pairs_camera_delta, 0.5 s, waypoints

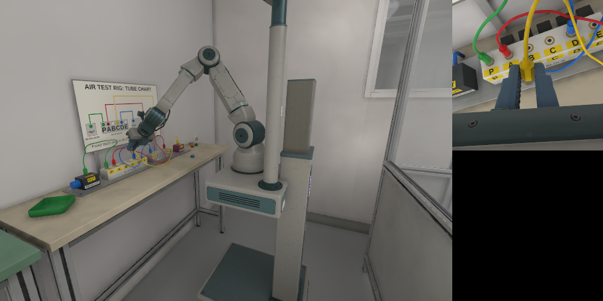R -447 -15 965, -67 57 48, 56 -3 83, 15. Base. Camera 376, -1 -97 -25

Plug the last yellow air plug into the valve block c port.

position x=-40 y=+1 z=+57 rotation rx=+15.3 ry=-13.1 rz=+6.4 grip=-15 | base forward=+0 left=+0 turn_left=+0.0
